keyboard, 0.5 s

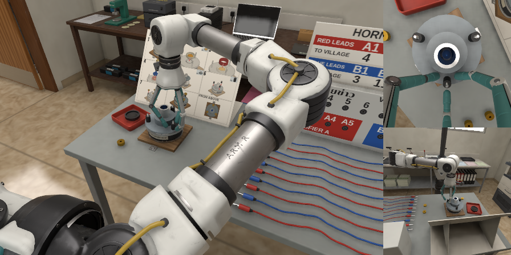R -59 484 643, 0 100 0, 100 0 7, 33, tips 0 -23 200, 20 11 200, -20 11 199. Base. Camera 1385, 0 61 79, 100 0 0

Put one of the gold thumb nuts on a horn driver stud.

> d54 r51 s13 q7 x1
